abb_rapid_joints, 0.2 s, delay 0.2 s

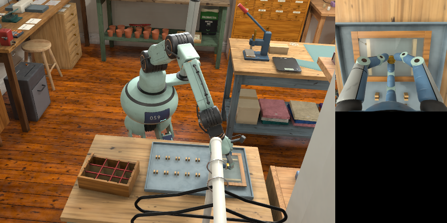R joints -3 41 74 26 49 40, 620 118 38, 14 35 -93, 61 -77 -19, 14, tips 0 -15 146, 14 8 146, -12 7 145. Torso joints 239. Base. Camera 1487 -476 988, -77 29 -56, 33 94 3
MoveAbsJ [-2.9,40.6,74.1,25.9,49.3,40.3], vmax, fine, tool0;
g_MoveTo 13.7;
Set_thumb [0.0,-14.8,145.7];
Set_index [13.6,7.6,146.1];
Set_middle [-12.4,6.7,144.9];
Set_torso [238.8];
Set_base [0.0,0.0,0.0];

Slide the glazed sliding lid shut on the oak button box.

MoveAbsJ [-1.8,33.7,78.3,24.6,49.8,46.9], vmax, fine, tool0;
g_MoveTo 0.0;
Set_thumb [0.0,-3.6,139.6];
Set_index [-4.4,-1.8,135.1];
Set_middle [2.9,-0.8,136.5];
Set_base [0.0,0.1,0.0];
